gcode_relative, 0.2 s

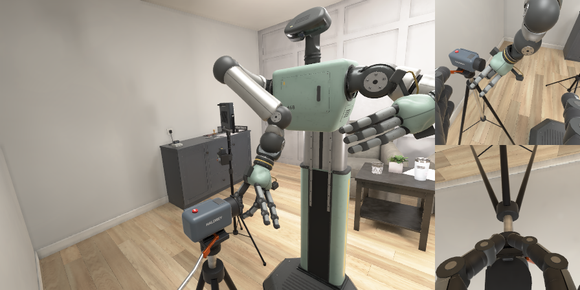R 575 20 990, 59 -8 -80, 14 99 0, 2, tips 0 -12 144, 23 102 129, 0 7 147, -23 102 129. L 435 255 1217, 24 -89 -39, -97 -24 -4, 126, tips 0 76 145, 23 -74 147, 0 -74 147, -23 -74 147. Camera 999 392 1323, -66 -72 -21, -72 69 -9

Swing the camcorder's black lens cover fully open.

T1 G91 G1 X10.5 Y-1.0 Z-4.1 A0.0 B0.0 C0.0 S0.0
T1 M100 (thumb) 0.0 2.2 0.5
T1 M100 (middle) 0.0 -0.9 0.0
